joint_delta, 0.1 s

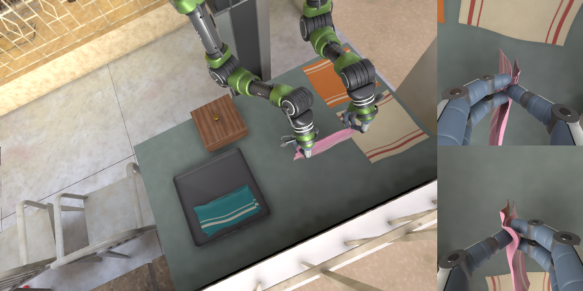R joints -22 8 105 -16 -76 -156, 545 -69 171, 0 0 -100, -100 6 0, 0, tips 0 -5 141, 12 9 145, -12 8 144. L joints -13 6 107 -12 -75 -163, 550 137 170, 0 -1 -100, 100 8 0, 0, tips 0 4 141, 12 -7 144, -12 -8 145. Torso joints 720. Base. Camera 816 -317 1081, -43 -2 -90, 39 90 -20

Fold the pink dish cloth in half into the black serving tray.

R504498502504502497500t500510495i500488495m500490496 L494501499495499498501t500488494i500511495m500511495 B500483500
